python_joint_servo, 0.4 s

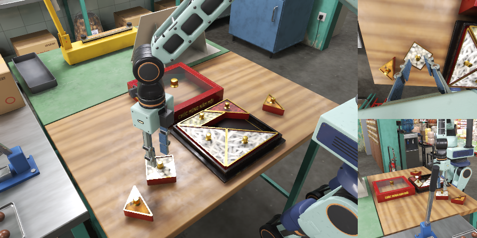R joints -52 50 9 85 -10 45 41, 328 482 85, 0 -1 -100, 41 -91 1, 44. Torso joints 410. Camera -163 701 656, 66 -39 -64, -52 -85 -2
arm.servo_j([-0.914, 0.880, 0.157, 1.489, -0.177, 0.793, 0.717])
arm.gripper.move(0.044)
torso.move(0.410)

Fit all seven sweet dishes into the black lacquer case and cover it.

arm.servo_j([-0.919, 0.912, 0.151, 1.495, -0.182, 0.754, 0.722])
arm.gripper.move(0.030)
